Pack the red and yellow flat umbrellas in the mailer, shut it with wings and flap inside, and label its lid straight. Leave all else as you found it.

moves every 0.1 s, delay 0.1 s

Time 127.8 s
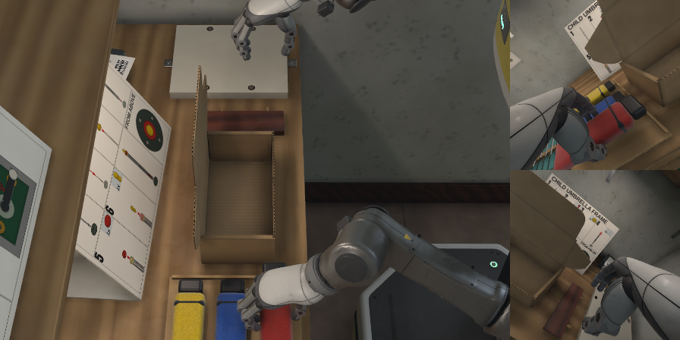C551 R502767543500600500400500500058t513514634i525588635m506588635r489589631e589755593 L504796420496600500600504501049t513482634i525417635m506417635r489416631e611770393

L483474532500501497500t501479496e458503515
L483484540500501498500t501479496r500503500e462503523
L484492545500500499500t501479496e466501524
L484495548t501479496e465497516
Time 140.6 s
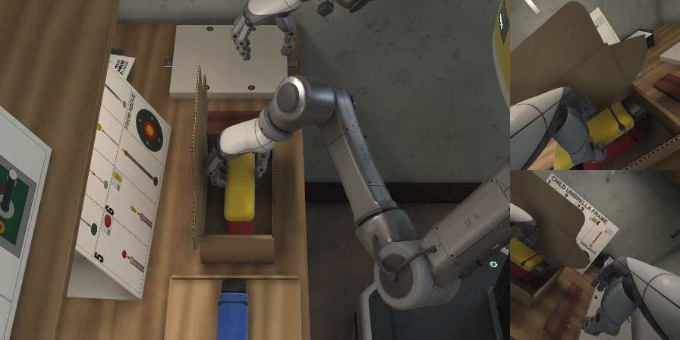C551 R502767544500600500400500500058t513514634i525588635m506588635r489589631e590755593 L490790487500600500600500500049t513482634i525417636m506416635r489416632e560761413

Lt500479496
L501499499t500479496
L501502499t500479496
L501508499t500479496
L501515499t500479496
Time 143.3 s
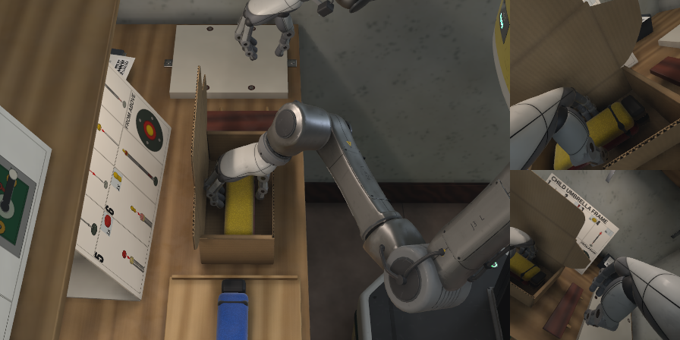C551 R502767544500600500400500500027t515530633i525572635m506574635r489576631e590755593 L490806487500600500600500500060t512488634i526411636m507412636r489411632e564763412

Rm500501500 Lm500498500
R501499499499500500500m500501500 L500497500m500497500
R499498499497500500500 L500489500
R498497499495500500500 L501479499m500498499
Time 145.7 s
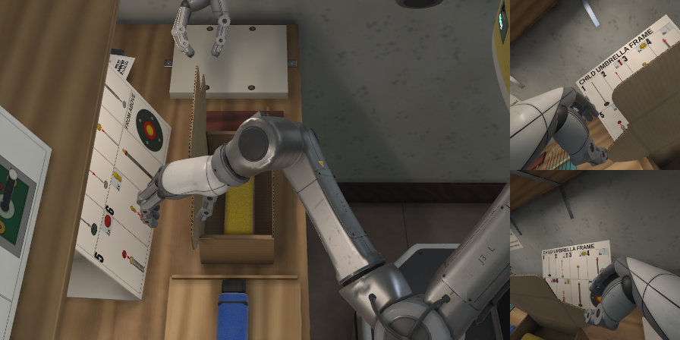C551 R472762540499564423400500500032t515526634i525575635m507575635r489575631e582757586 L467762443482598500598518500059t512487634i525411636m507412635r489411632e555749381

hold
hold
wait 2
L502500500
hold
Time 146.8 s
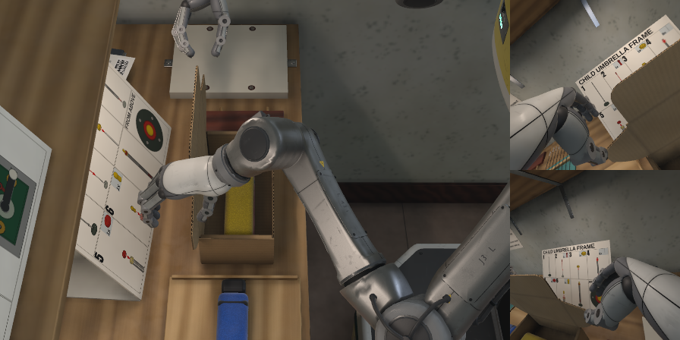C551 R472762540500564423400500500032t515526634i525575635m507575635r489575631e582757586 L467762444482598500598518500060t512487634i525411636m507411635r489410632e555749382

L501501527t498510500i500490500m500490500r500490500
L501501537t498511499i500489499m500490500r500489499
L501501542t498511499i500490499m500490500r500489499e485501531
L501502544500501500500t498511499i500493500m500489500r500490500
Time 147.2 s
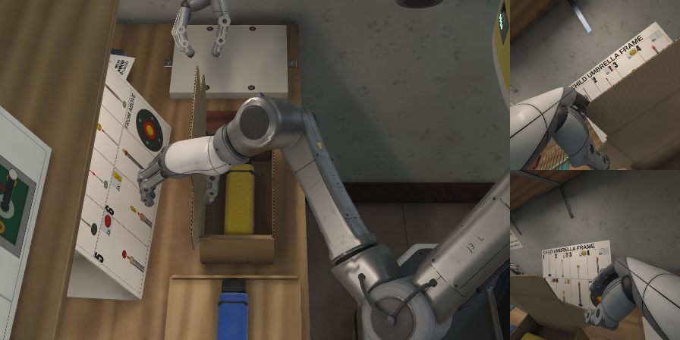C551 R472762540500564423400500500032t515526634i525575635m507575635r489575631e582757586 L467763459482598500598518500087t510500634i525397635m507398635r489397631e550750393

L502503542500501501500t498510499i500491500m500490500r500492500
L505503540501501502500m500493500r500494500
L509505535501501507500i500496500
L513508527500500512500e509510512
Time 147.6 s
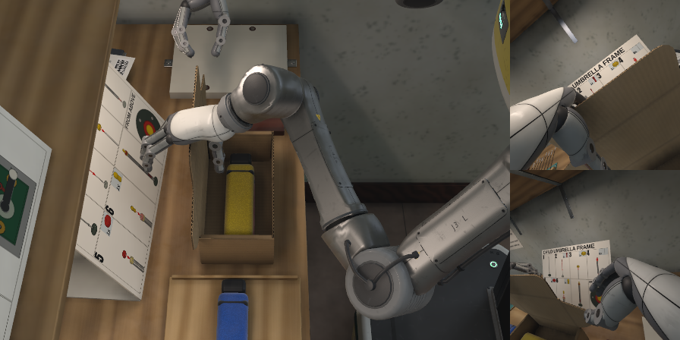C551 R472762540500564423400500500032t515526634i525575635m507575635r489575631e582757586 L468765476478597500597522499104t509510633i525388635m507387635r488387631e548752406

L513510516500500515500
L510510506501500517500
L509514501501500518500
L508521500500500518500
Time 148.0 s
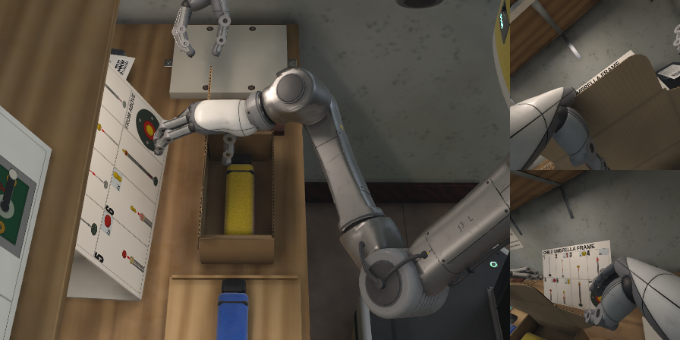C551 R472761539500564423400500500032t515526634i525575635m507575635r489575631e582757586 L472766481454589501589546500104t509511633i525389635m507387635r488387631e555757405

L503527499499500518500e518509489
L498529499499500518500e514506491
L495519499499500519500e509504494
L496512499500500519500e504502497
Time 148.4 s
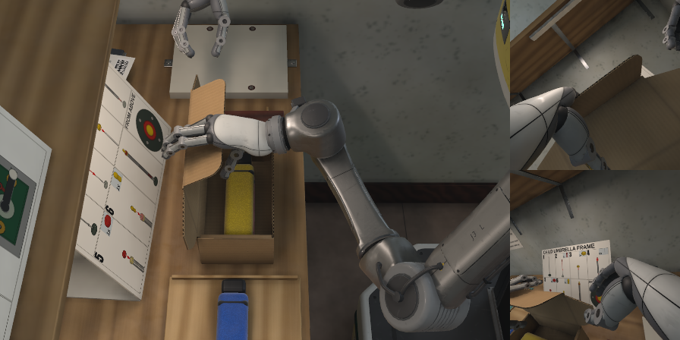C551 R471762540500564423400500500032t515526634i525575635m507575635r489575631e581757586 L471774481436577501577564500104t509511633i525389635m507387635r488387631e560760402

L496509499500500519500e499499499
L494507498500500518500
L494506498500500513500
L495504499499500509500
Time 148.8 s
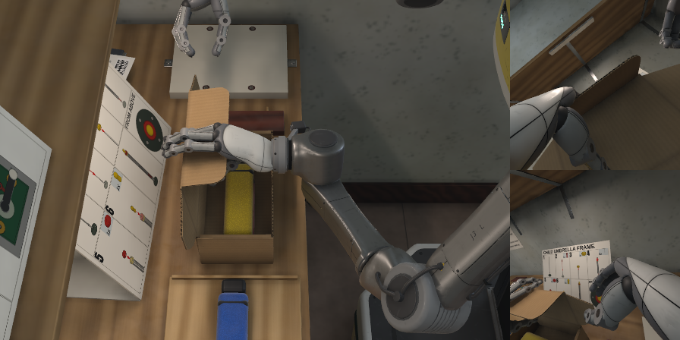C551 R472762540500564423400500500032t515526634i525575635m507575635r489575631e582757586 L469776481418557501557582500104t509511633i525389635m507387635r488387631e561760401

hold
L499501498500500502500
hold
hold
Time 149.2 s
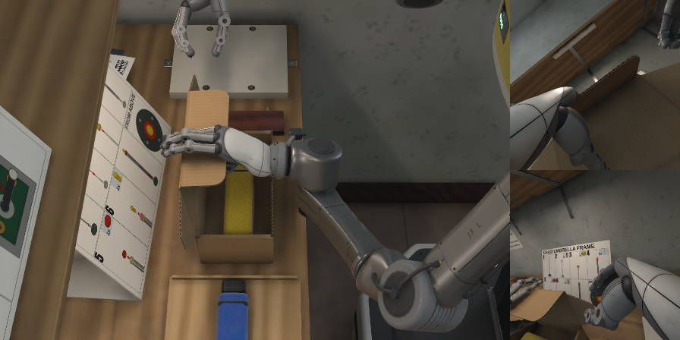C551 R472762540500564423400500500032t515526634i525575635m507575635r489575631e582757586 L468776482415552501552585499104t509511633i525389635m507387635r488387631e560759402

L501498497500499497500t501495501i500499500m500502500r500502500
L502495497500499493500t501491501i500503500m500505500r500505500
R501499499 L505491497500499488500t502489501i500507500m500508500r500508500
L507487497500499484500t502490500i500509500m500510500r500510500
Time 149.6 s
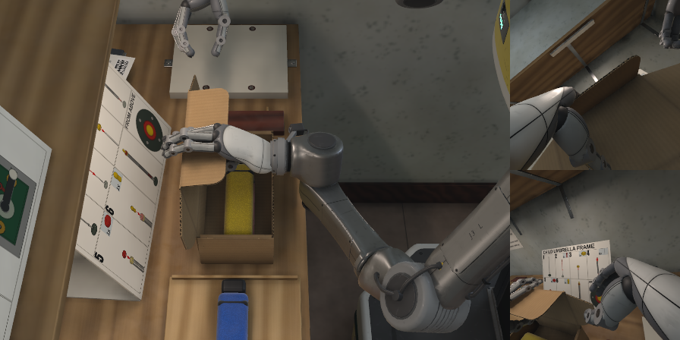C551 R472762540500564423400500500032t515526634i525575635m507575635r489575631e582757586 L469775481421561501561579500092t510502634i525394636m507392635r488392631e562760401

L508485495500500482500t502490500i500510500m500511500r500511500
L508485491500500481500t502490500i500510500m500511500r500511500e498498497
L507485485500500482500t502490500i500510500m500511500r500510500
L506486479499500484500t502489500i500510500m500510500r500510500
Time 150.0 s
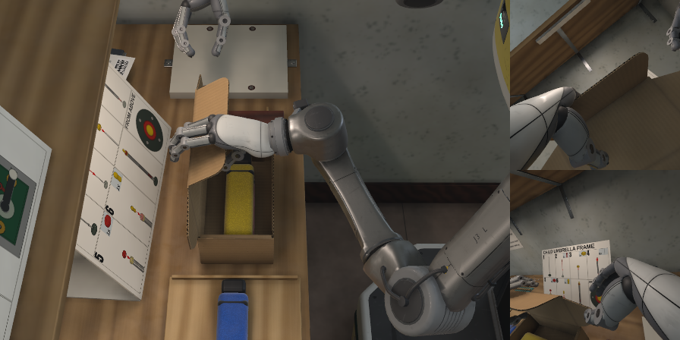C551 R472762540500564423400500500032t515526634i525575635m507575635r489575631e582757586 L473770478441581501581559500066t512489634i525407636m507407635r489407631e562760400

R502499499 L506489468499500487500t502489500i500510500m500510500r500510500
L505493457500500491500t502491500i500511500m500511500r500511500e504492467
L504496448500500493500t501492500i500511500m500511500r500511500e508490458
L503498446500500494500t499500500i500502500m500501500r500506500e511488457
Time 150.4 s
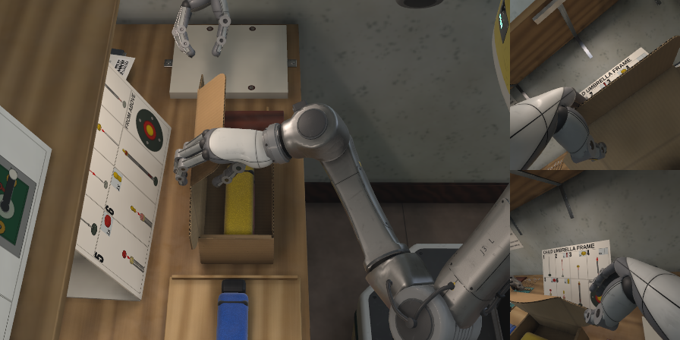C551 R472762540500564423400500500032t515526634i525575635m507575635r489575631e582757586 L475767461454589501589546499040t514477634i525421636m507421635r489420631e564757386

L502498451503500494500t500493499i500505499m500502499r500504500e513487460
R501499500500501500500 L501497459506501494500t500501500i500503500m500503500e512486464
L499497472510502493500t500498500m500505500e509487471
L497496482514503493500t500495500i500503500m500501500e506488477
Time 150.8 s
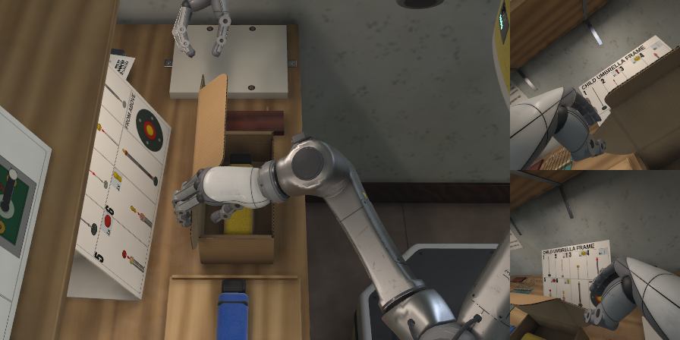C551 R472762540499564423400500501032t515526634i525575635m507575635r489575631e582757586 L476767445462592507592538500035t514475634i525424635m507423635r489424631e569753374

L496495487516503493500t500500501i500501500m500501500
L496495488517503492500t500499500i500502500m500501500
L496495488517503492500t500502500i500499500
L497496488517503493500
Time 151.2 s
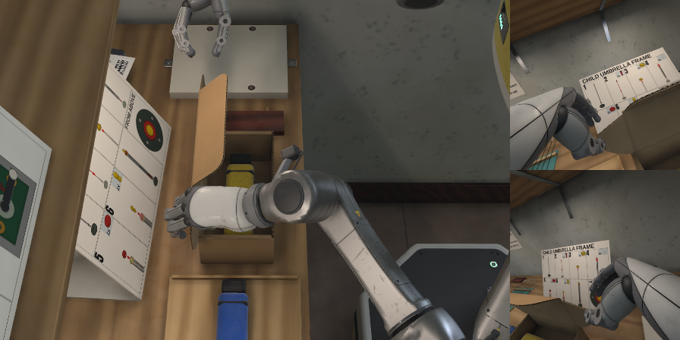C551 R472762540499564423400500501032t515526634i525575635m507575635r489575631e582757586 L474765440475591534597525504031t515473634i525426636m507425635r489424631e572746362

L497496488517504493500
L497497488517504492500
L496497489517504492500
L496497489517503492500
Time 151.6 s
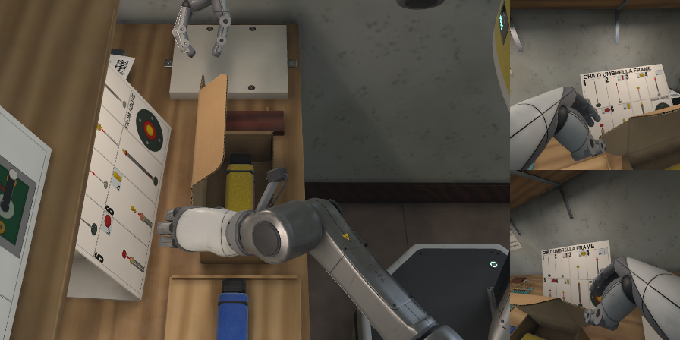C551 R472762540499564423400500501032t515526634i525575635m507575635r489575631e582757586 L473764436488581557599513503032t515474634i525425635m507425635r489424631e574740354

R502499500 L496497489516503492500
L497498490516503493500e495476483
L498498492512503495500e494478486
L499498494508502496500
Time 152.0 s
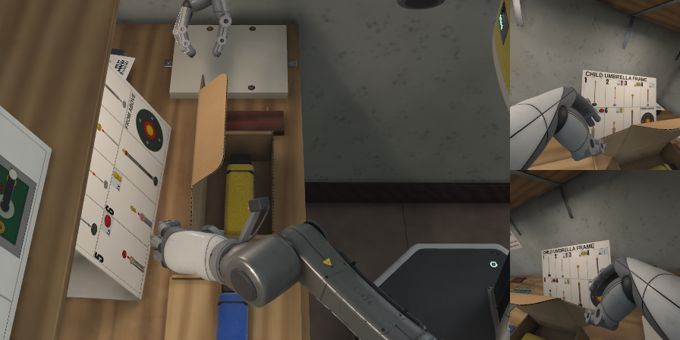C551 R472762540499564423400500501032t515526634i525575635m507575635r489575631e582757586 L472762433498568573600503500032t515474634i525425635m507425635r489424631e573733348

L500498497504501498500
hold
hold
hold
hold
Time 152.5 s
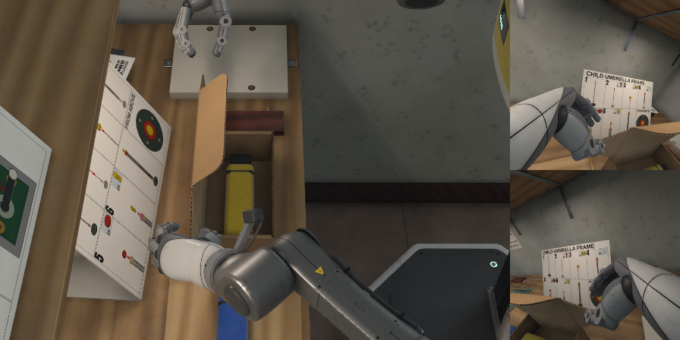C551 R472762540499564423400500501032t515526634i525575635m507575635r489575631e582757586 L471762432501565576600501499032t515474634i525425635m507425635r489424631e572728346

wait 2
R500500501
hold
R501499500
hold
Rt500502500i500499500m500499500r500498500 L501500501t500499500i500502500m500501500r500502500
R501503495t501505500i500496500m500495500r500495500 L501504505t501496500i500505500m500505500r500505500
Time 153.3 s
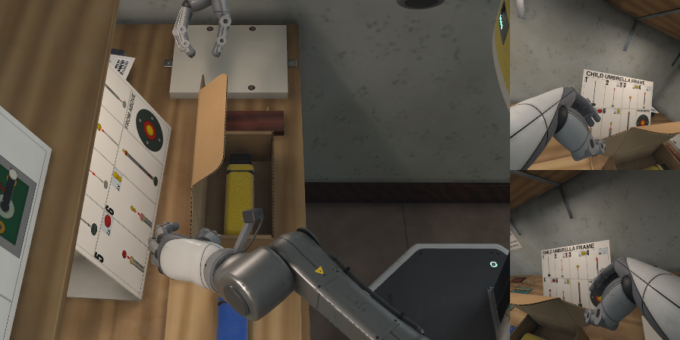C551 R472762540499564423400500501032t515526634i525575635m507575635r489575631e582757586 L471762432501565576600501499032t515474634i525425635m507425635r489424631e572729346

R501508490i500496500r500495500 L501508511i500505500r500505500
R501515482t501504500i500496500m500495500r500495500 L501514518t501496500i500505500m500505500r500505500
R501519477t501503500i500496500m500495500r500495500 L501519524t501497500i500505500m500505500r500505500
R501519476t501503500i500496500m500495500r500495500 L502519524t500497500i500505500m500505500r500505500
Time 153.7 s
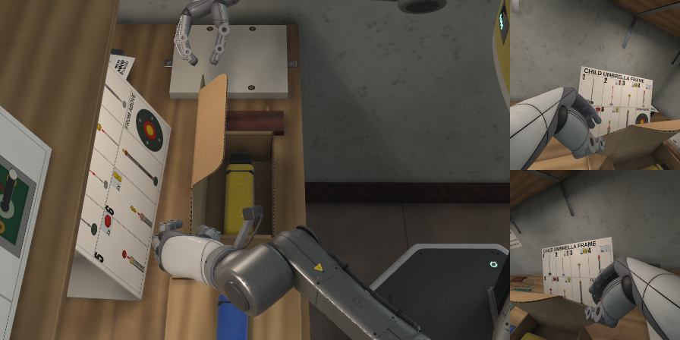C551 R472766535499564423400500501023t515531634i525571635m507570635r489570631e583759583 L471766437501565576600500499023t515470634i525431636m506430635r489430631e572733350

R501515481t501503500i500495500m500495500r500495500 L502515520t501497500i500506500m500505500r500505500
R501510488t501504500i500495500m500495500r500495500 L502509513t501497500i500506500m500505500r500505500
R501505494500501500500i500495500m500495500r500495500 L501505507500499500500t501496500i500506500m500505500r500505500
R502501497500502500500t501504500i500495500m500495500r500495500 L502502503500497500500i500506500m500505500r500505500
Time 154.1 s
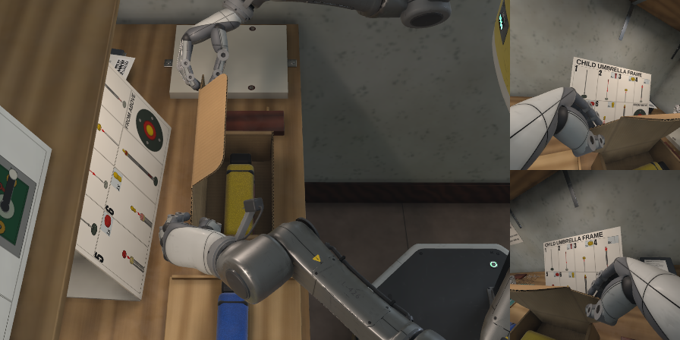C551 R472772527499564423400500501013t516535634i525565635m507563635r489563631e583762577 L472772445501565576600501499013t516466634i525438636m506437635r489436631e571741357

R504500498500505500500t501504500i500495500m500495500r500495500 L504500502501495500500t501496500i500506499m500505500r500505500
R507500498500510501500i500495500m500495500r500495500 L507500503501491501500t501496500i500505499m500505500r500505500
R510500497499514501500t501504500i500495500m500496500 L511500503501486501500
R513499497499517500500t500502499i500499499m500499499r500499499 L513499503501483500500i499500500
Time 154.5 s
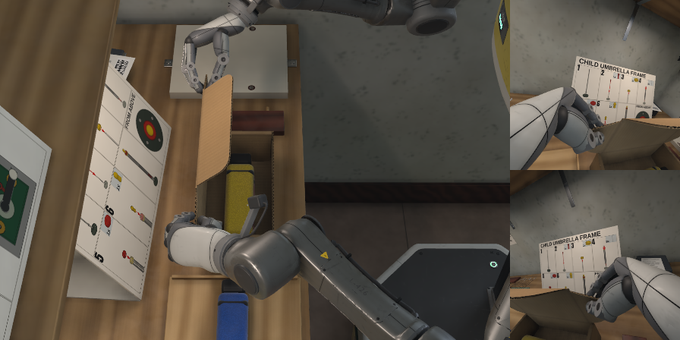C551 R473773526491564424401500512002t517539634i525558636m507557636r489557632e590767570 L473773446492564577600501509001t517461634i525444635m507444636r489443632e580751365

R513500496499519500500t501508497i499497498m500499498r500498499 L513500504502481500500t500496499i499502499m500501499
R512500495498519501500t501513495i499496497m500497498r500497499e526513462 L512500505502480501500t501490497i499505498m500503498r500503499
R512500494498519501500t501513495i499495498e525509471 L512500506501480501500t501486495i499507497m500504498
R512500494499519500500t501512496r500495498e523506473 L512500507501481501500t501487495r500504498
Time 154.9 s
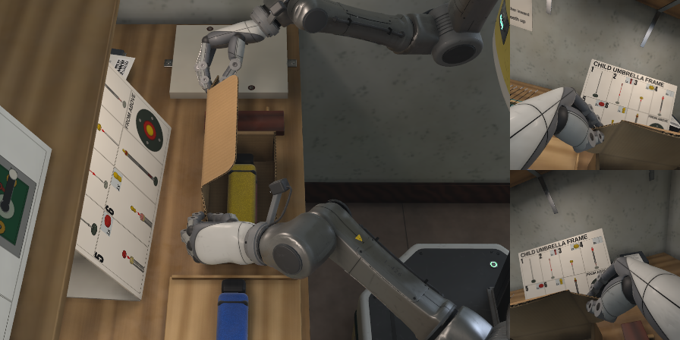C551 R477773525473563427406500535000t517541634i524556634m507557635r489558632e599771559 L477773447474562574594500533000t517461634i524445635m507444635r489443632e591763378

R511500492498519501500t501511496m499496498e520505470 L512500508502481501500t501487496i499507498m499505498
R510500490498519501500t500511497e519504467 L511501509502480501500t501488496e524516556
R509500489498519501500t500511497e517503465 L509501511502480501500t501488496i498508497r500502499e517510546
R508501488498520502500t500511497i499494498r500498499e515501463 L508502512502481501500t501487496m500504498e512506535
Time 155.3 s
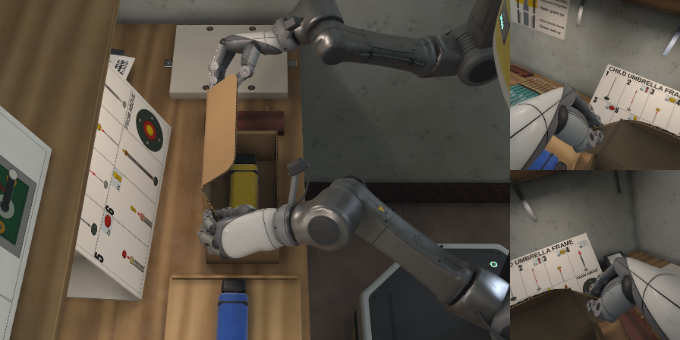C551 R481773523450561438422500563000t517542633i524556634m506557635r489556631e610774543 L481773448451561563579501561000t517460634i525445636m506445635r488445631e605773405

R508502487498519502500t500511496e513500463 L508502513502481502500t501487496e508504529
R508502487499518501500t500511496e511498462 L508503513501482502500t501488496e506503528
R508503487499517501500t500510496i498492497e510496463 L508503514501483501500t501488496i498509496e504501526
R509504485499514501500t500510497m500497499e510496472 L510505516501486501500t501488496m500503499e502501518
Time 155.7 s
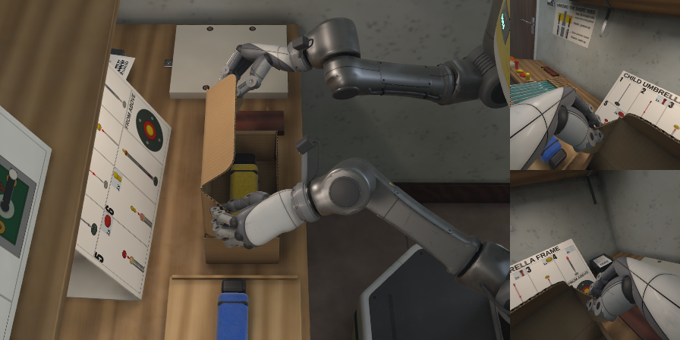C551 R484774520435559451440500580000t517542634i525558635m506557635r489555631e614773532 L483774451436558550562501579000t517459634i525444636m506445635r488446630e608774414

R511507484499510501500t500510497i499493497e510498485 L511507517501491501500t501488496e501501508
R513511485499506501500t500510496i499492497e513499499 L513511516501495501500t500488496m500502499e502500497
R514514488499502502500t500511496m500498499e514500510 L514515513501498501500t501488496e502500487
R514518491498500502500t500511496e515501519 L514519509502500502500t501487496e503499479
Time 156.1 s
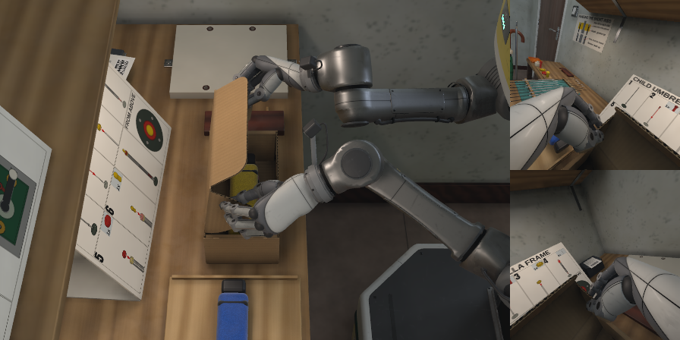C551 R488775516426557463455500589001t517541634i525560636m506557635r489555630e620772524 L488775456427556539547501588000t517460634i525442636m507445635r488446630e609774418

R513520494498498502500t500511496e514501525 L513521507502502502500t501488496e502499474
R511520496498498501500t500510496e510501528 L510520504t501488495e499498474
R508519498499498500500t500510496e505501529 L508519502t501488496e501498482
R506518500t500510496e501500529 L506518501500502499500t501488496e504498489
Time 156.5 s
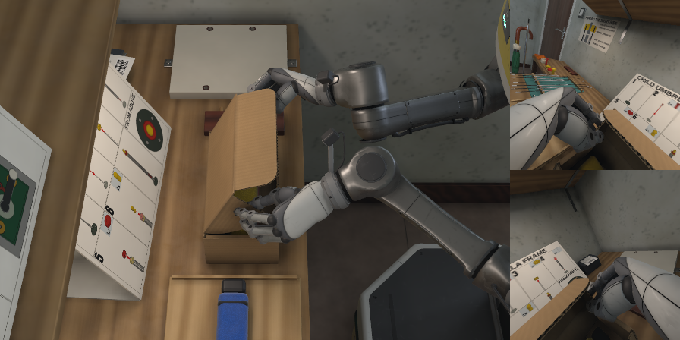C551 R495781515423553463456499590003t517541634i525562636m506558636r489555630e626772533 L494781456424552539546501589002t517460634i525440637m507444635r488446630e611773409

R505517501t500510497e499500529 L505517500t501488496
R504513501t500511497e497500524 L503513500500502499500t501487496
R502509501t500511497i498488496e497500518 L502510500t501487496
R500505500t500511496i498488495m500498499e497500510 Lt501487496
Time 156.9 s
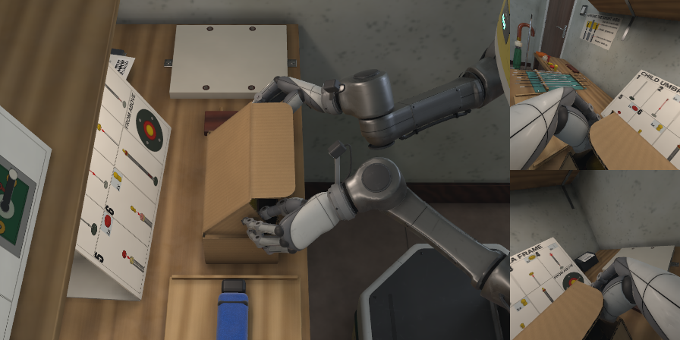C551 R497787516424552462455499590002t517541634i525561636m506557635r489555630e627772544 L497787456424552539546501589001t517460634i525442636m507444635r488446630e613773405

Rt500511496 Lt501487496
R499502498t500511496 L499502501t501487495i498513495m500502499
Rt500511497 Lt501487495
Rt500511497 Lt501490497i498510497
Rt500511497m500499500 Lt500496499i498503499m499500500
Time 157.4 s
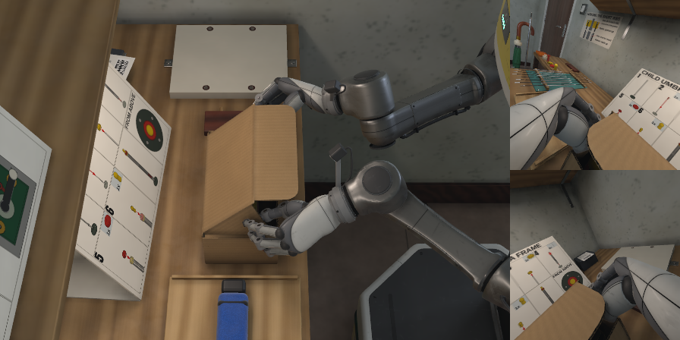C551 R497788516424552462455500589001t517541634i525560635m506557635r489555630e626772546 L497788455424552539547500589002t517461634i526442636m507445635r488446630e614773405

Rt500511496 Lt500500501i499499500m500499500
Rt500511496 Lt500500499r500499500
Rt500511496 Lt500500499i500499500m500498500r500498500
Rt500510496m500498499 Lt500501499i499499499m500498500
Rt500510496 Lt499503500i499498499m500496500r500496500
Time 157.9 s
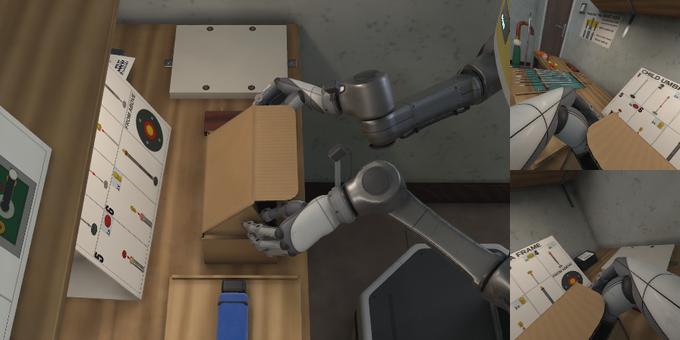C551 R497788516424553462455500589001t517541634i525560635m506557635r489555630e626772546 L497789456425552540547500588004t516462634i526440637m507444635r488445630e614773405

Rt500510496 Lt499507500i500492499m500491500r500491500
Rt500511497i498488495 Lt498509500i500487499m500488500r500488501
Rt500511497i498487495 Lt498510501i499485499m500487501r500487501
Rt500511497m500499500 L501499499t498512501i500490500m500488501r500486501
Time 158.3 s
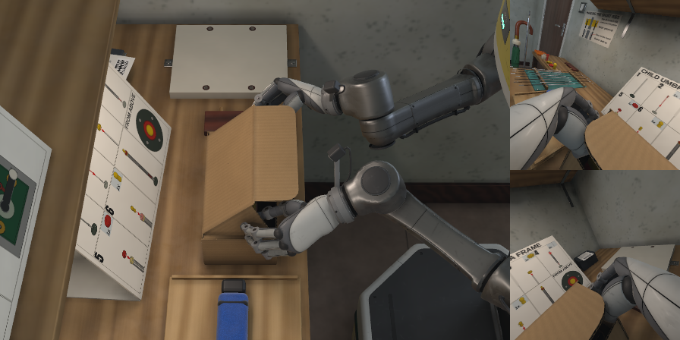C551 R497788516424553462455500589001t517540634i525559635m506557635r489555630e626772546 L497789456425553540547500588024t515470634i525429635m507432635r488433631e613773405

Rt500511497i497489496 Lt498514500i500492500m500489500r500489500
Rt500511497 Lt497516499i500493501m500489500r500488500
Rt500511496i497488495 Li500492500m500490500r500490500
Rt500511496 Lt499508499i500495500m500494500
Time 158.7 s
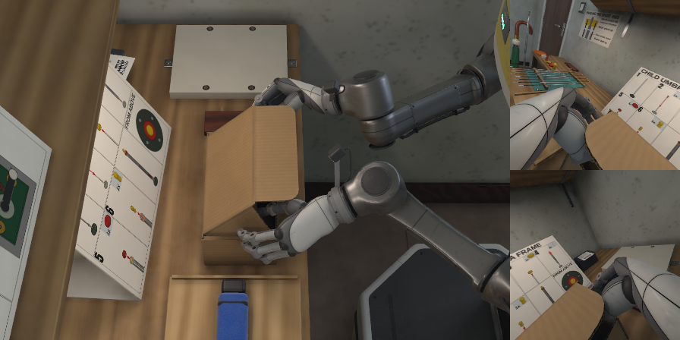C551 R497788516424553462455500589001t517541634i525559635m507557635r489555630e626772546 L497789456425553540548500588054t512487634i525417636m507417635r488418631e613773404

Rt500511496
Rt500511497 Lt500501500
Rt500511497
Rt500511497 L502499500t500498501
Rt500511497i498487495 L504499500
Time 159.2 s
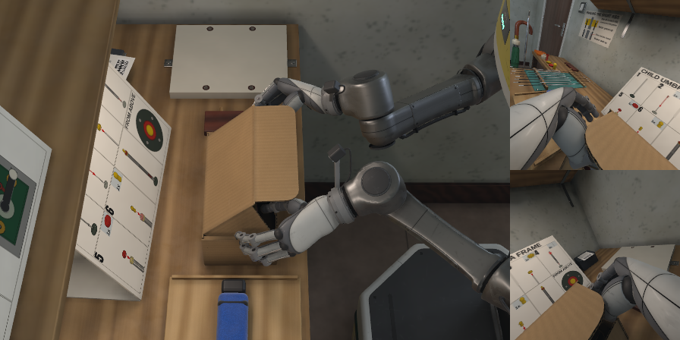C551 R497788516424553462455500589001t517541634i525559635m507557635r489555630e626772546 L497789456425553540548500588063t512492633i525413635m507413635r488413631e614773404

Rt500511496 L506497500t500497500
Rt500511496i498488495 L511494499
Rt500511496i497489495 L517492497500501499500t500497500
Rt500511496 L520490490499505498500t500497500
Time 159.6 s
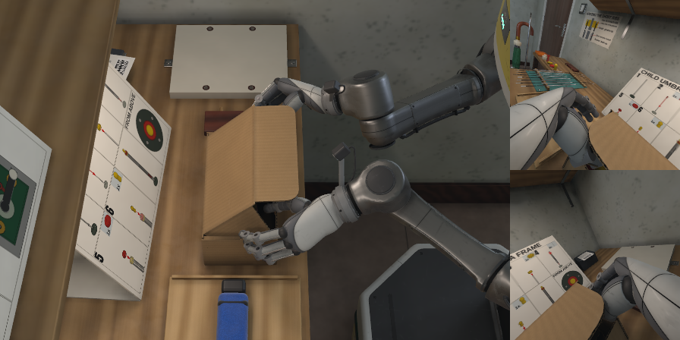C551 R497788516424553462455500589001t517540634i525559635m507556635r489555630e626772546 L499788456425553540548500588060t512489634i525413635m507413635r488413631e616772404

Rt500511496i497488495 L519489482498509497500t500497500e513491466
Rt500511497 L515489474496512496500t500497500e507487453
Rt500511497 L510488472495514495500e499483447
Rt500511497 L505484481494515494500t500499500e488483452
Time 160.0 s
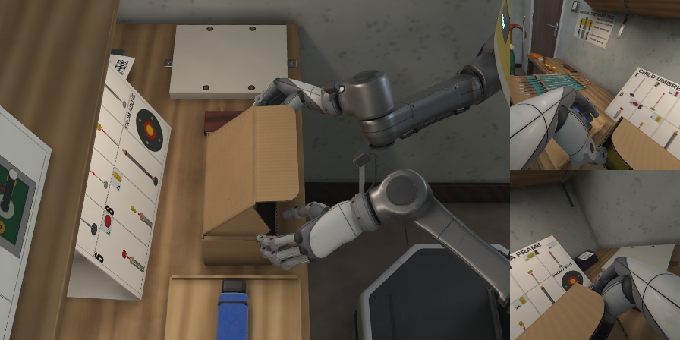C551 R497788516424553462455500589001t517540634i524559635m507556635r489555630e626772546 L508783447435559548560501580056t513486634i525413635m507413635r488413631e621767386

Rt500511496 L501481492493516493500e477484461
R500501500t499510496 L499479499492515493500e469486468
Rt499510496 L498478503491515494500e464486472
Rt499511497i499488495 L497477504491515494500e461485474
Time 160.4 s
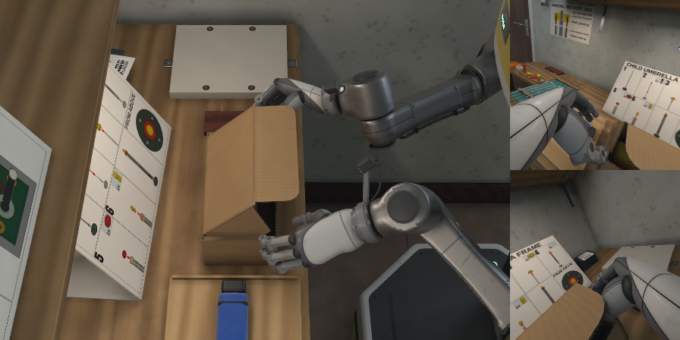C551 R497788516424553462455500589001t517540634i524558635m507556635r489555630e626772546 L509776444453570554576502565056t513485634i525413635m507413635r488413631e609761371

Rt499511497 L497478504491515493500e458483477
Rt499511497 L497480507491514493500e456483483
Rt499511496 L497483513490514494500
Rt499511496i498489496 L496489524488514494500
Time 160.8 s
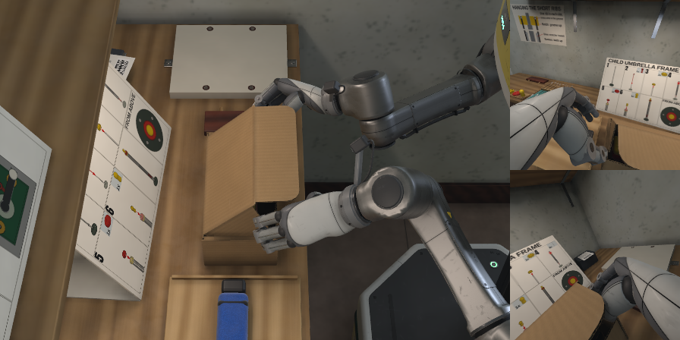C551 R497788516424553462455500589001t517540634i525558635m507556635r489555630e626772546 L508768447471580552589501547056t513485634i525413635m507413635r488413631e591754364

Rt499511496m500501500 L495495533487513495500
Rt499511496 L495498539487512495500e447499528
Rt499511497 L495499541487512495500e447497533
Rt499510497m500496498 L494500541487512496500e450496536
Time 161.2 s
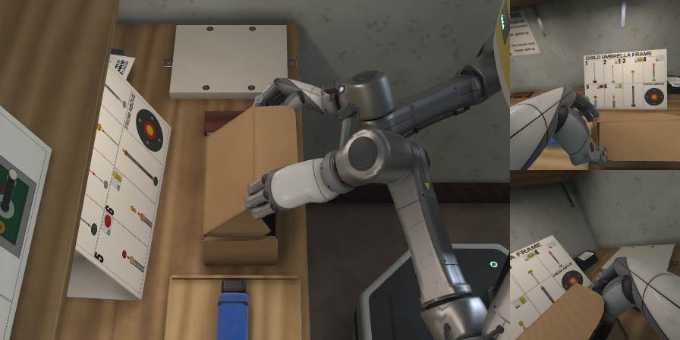C551 R497788516424553462455500589001t517540634i525558635m507557635r489555630e626772546 L507766458485590542595502531056t513485634i525413635m507413635r488413631e575754371

Rt499510497 L494500541487512496500e453494539
Rt499511496i498489495 L494500541487512496500e456491541
Rt499511496 L495501541487512496500e460489541
Rt499511496 L496503536488510498500
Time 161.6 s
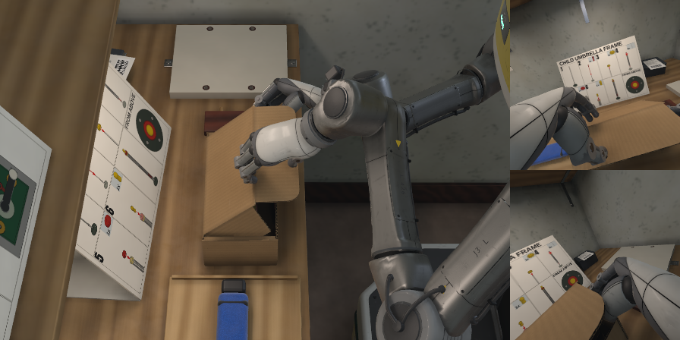C551 R497788516424553462455500589001t517540634i525558635m507556634r489555630e626772546 L504768477498597522599500511056t513485634i525413635m507413635r488413631e550750392

Rt499511496m500498499 L497505528491508500500
Rt499512497 L498506516495505502500
Rt499512497 L500505507498502504500
Rt500512497 L500503501
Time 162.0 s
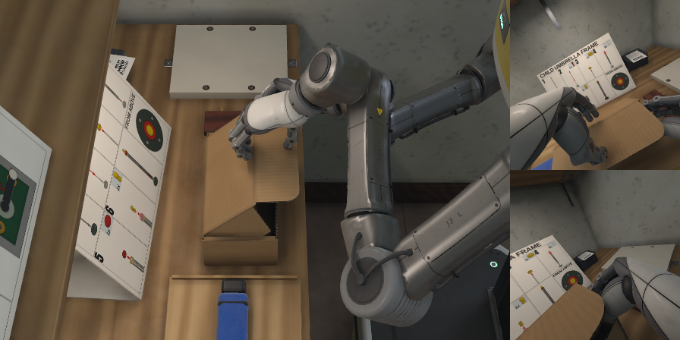C551 R497789516424553462455500589001t517539634i525557635m507555634r489555630e626772546 L502770487500599511600500501056t513485634i525413635m507413635r488413631e545748400

Rt500512496 L501501500
Rt500511496
Rt500511496
Rt500509498i498492497m499499500
Rt500503499i499497499m500499500e497500506
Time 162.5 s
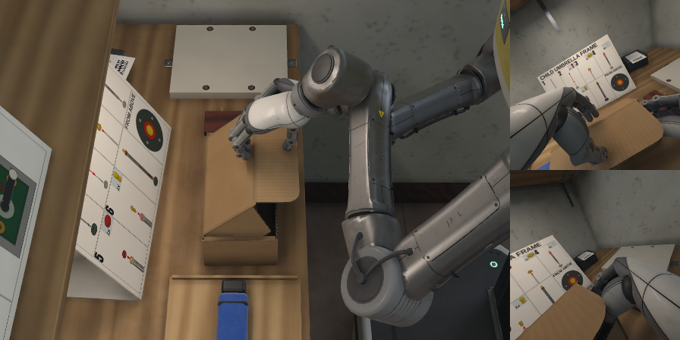C551 R497789516424553462455500589001t517540634i525558635m507556634r489555630e626772546 L502771487497599510600503501056t513485634i525413635m507413635r488413631e545749400

Rt500500501i500501500m500501500e495500510
Rt500499500r500501500
Ri500501500m500502500r500502500
Rt500499499i500501500
